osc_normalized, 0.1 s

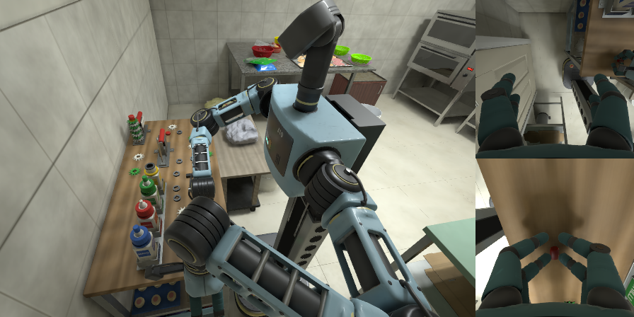R 351 56 890, 0 0 -100, 100 -6 0, 13, tips 19 -16 129, 19 13 129, -19 14 129, -19 -14 129. L 362 342 1140, 0 0 -100, 0 -100 0, 112, tips 19 66 131, 19 -66 131, -19 -66 131, -19 66 131. Base. Camera 350 501 1628, -17 -73 -66, -98 18 5

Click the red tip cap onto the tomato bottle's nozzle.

[0.001, 0.001, -0.015, 0.000, 0.000, 0.000, 0.52, 0.000, 0.000, 0.000, 0.000, 0.000, 0.000, 0.000, 0.000, 0.000, 0.000, 0.000, 0.000, 0.000, 0.000, 0.000, 0.000, 0.000, 0.000, -1.00, 0.000, 0.000, 0.000, 0.000, 0.000, 0.000, 0.000, 0.000, 0.000, 0.000, 0.000, 0.000, 0.000, 0.000, 0.000]
